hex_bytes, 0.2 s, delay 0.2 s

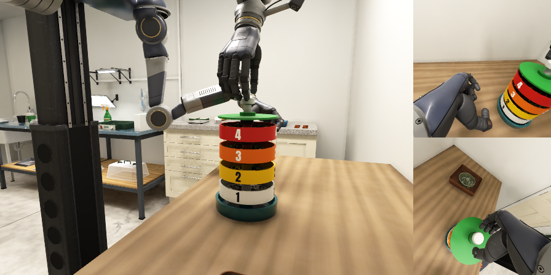R 95 -11 571, 11 97 19, -49 22 -84, 46, tips 15 16 124, 21 77 126, 4 77 126, -12 78 122, -28 80 109. L 159 108 732, -27 71 -65, -93 0 38, 29, tips 16 -16 107, 16 -77 108, 6 -43 74, -10 -40 66, -22 -40 59. Base. Camera 268, 0 16 99, 100 1 0

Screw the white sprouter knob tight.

82192C70E80079762E8628008008008008008008008008008008008008008008007FD8017FD800800800B24800800800800800800800800800800800800800800800800800800
